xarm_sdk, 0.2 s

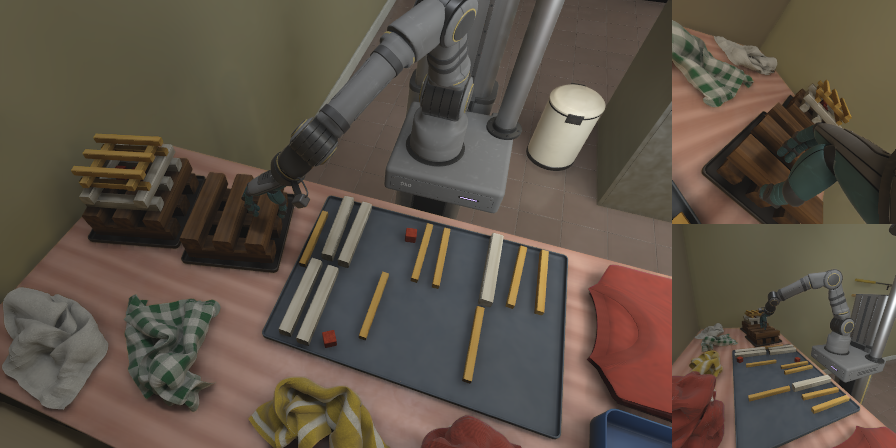R 456 -272 131, 1 0 -100, 16 -99 0, 41, tips 13 13 105, 18 65 106, 3 68 106. Base. Camera 904 56 790, -56 -23 -80, -34 94 -3
arm.set_servo_cartesian([456.4, -272.0, 131.0, -179.9, -0.3, 9.0])
arm.set_gripper_position(433)
arm.move_thumb(12.9, 12.7, 104.8)
arm.move_index(17.8, 65.1, 105.7)
arm.move_middle(3.0, 67.5, 105.5)
base.move(0.0, 0.0, 0.0)

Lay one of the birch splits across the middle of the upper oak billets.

arm.set_servo_cartesian([507.7, -221.6, 127.7, -179.9, -0.3, 4.5])
arm.set_gripper_position(378)
arm.move_thumb(13.0, 14.6, 104.8)
arm.move_index(17.8, 61.9, 105.7)
arm.move_middle(3.0, 64.2, 105.5)
base.move(-0.1, -0.1, 0.0)
